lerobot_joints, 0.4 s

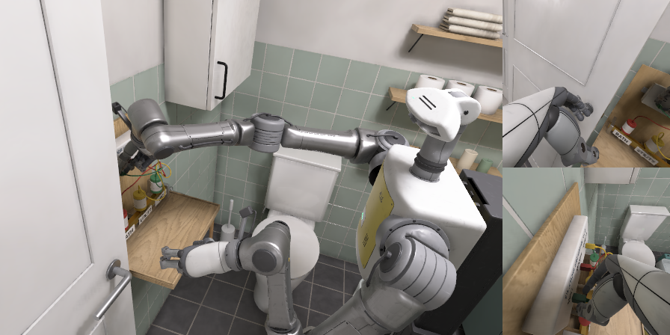R joints 96 7 -63 45 57 -100 164, 825 58 254, 51 30 -80, -11 -90 -41, 10, tips 16 32 134, 17 68 135, 7 49 69, -11 46 61. L joints 19 8 -10 144 -8 -100 83, 565 223 200, 62 -53 -57, -65 -76 0, 58, tips 13 -14 134, 26 -88 135, 7 -88 135, -11 -44 71. Torso joints 736. Base. Camera 340 728 790, 15 -84 -53, -96 -25 13
{"right_j1.pos": 95.5, "right_j2.pos": 6.7, "right_j3.pos": -63.0, "right_j4.pos": 45.0, "right_j5.pos": 57.5, "right_j6.pos": -100.3, "right_j7.pos": 163.8, "right_grip.pos": 10, "right_thumb_x.pos": 15.5, "right_thumb_y.pos": 31.7, "right_thumb_z.pos": 133.5, "right_index_x.pos": 16.9, "right_index_y.pos": 67.6, "right_index_z.pos": 135.3, "right_middle_x.pos": 7.3, "right_middle_y.pos": 48.8, "right_middle_z.pos": 68.5, "right_ring_x.pos": -10.7, "right_ring_y.pos": 45.8, "right_ring_z.pos": 61.4, "left_j1.pos": 18.8, "left_j2.pos": 8.2, "left_j3.pos": -9.9, "left_j4.pos": 144.4, "left_j5.pos": -7.6, "left_j6.pos": -100.4, "left_j7.pos": 83.1, "left_grip.pos": 56, "left_thumb_x.pos": 12.6, "left_thumb_y.pos": -13.7, "left_thumb_z.pos": 133.8, "left_index_x.pos": 25.9, "left_index_y.pos": -87.7, "left_index_z.pos": 135.3, "left_middle_x.pos": 7.0, "left_middle_y.pos": -87.9, "left_middle_z.pos": 134.9, "left_ring_x.pos": -10.8, "left_ring_y.pos": -43.6, "left_ring_z.pos": 71.5, "t1.pos": 736.4, "forward.pos": 0.0, "left.pos": 0.0, "turn_left.pos": 0.0}

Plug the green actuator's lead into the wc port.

{"right_j1.pos": 89.1, "right_j2.pos": 22.7, "right_j3.pos": -60.5, "right_j4.pos": 85.0, "right_j5.pos": 55.5, "right_j6.pos": -108.1, "right_j7.pos": 169.8, "right_grip.pos": 24, "right_thumb_x.pos": 13.5, "right_thumb_y.pos": 21.7, "right_thumb_z.pos": 133.5, "right_index_x.pos": 16.6, "right_index_y.pos": 79.7, "right_index_z.pos": 135.1, "right_middle_x.pos": 6.3, "right_middle_y.pos": 47.2, "right_middle_z.pos": 79.2, "right_ring_x.pos": -10.7, "right_ring_y.pos": 43.7, "right_ring_z.pos": 70.4, "left_j1.pos": 19.4, "left_j2.pos": 8.3, "left_j3.pos": -9.7, "left_j4.pos": 144.6, "left_j5.pos": -7.4, "left_j6.pos": -101.1, "left_j7.pos": 83.1, "left_grip.pos": 56, "left_thumb_x.pos": 12.7, "left_thumb_y.pos": -13.7, "left_thumb_z.pos": 133.8, "left_index_x.pos": 25.9, "left_index_y.pos": -87.8, "left_index_z.pos": 135.3, "left_middle_x.pos": 6.9, "left_middle_y.pos": -87.3, "left_middle_z.pos": 134.9, "left_ring_x.pos": -10.8, "left_ring_y.pos": -43.5, "left_ring_z.pos": 71.0, "t1.pos": 733.3, "forward.pos": -0.1, "left.pos": 0.0, "turn_left.pos": 0.0}
